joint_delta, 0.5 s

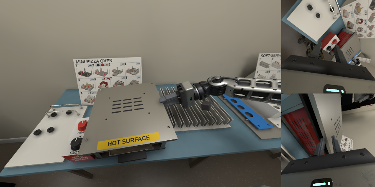R joints 95 74 -114 116 -25 39 0, 386 -149 1039, 10 90 -43, 1 43 90, 25. L joints 80 107 -63 112 -59 83 -138, 323 414 1135, 31 -40 -86, 48 -72 50, 43. Torso joints 464. Base. Head -8 42. Camera 123 -12 1344, 74 -10 -67, -14 -99 0

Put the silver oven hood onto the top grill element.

R487503501498503499484509 B500500500 E500499
